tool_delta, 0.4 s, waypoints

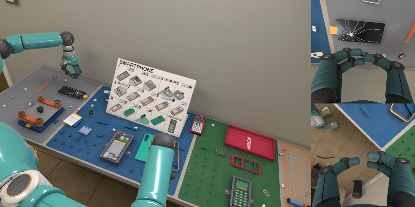R 74 772 447, 1 100 1, 91 -1 41, 14, tips 0 -16 130, 12 15 131, -12 15 130. L -407 789 1110, -2 100 0, -95 -2 32, 0, tips 0 10 129, 12 -10 131, -12 -2 130. Base. Camera 881, 6 65 76, 100 -9 0

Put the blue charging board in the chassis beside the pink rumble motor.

R500500499500500500500t500500500i500500500m500500500 L594387497500500496500t500498498i500504498m500500500 B500500500
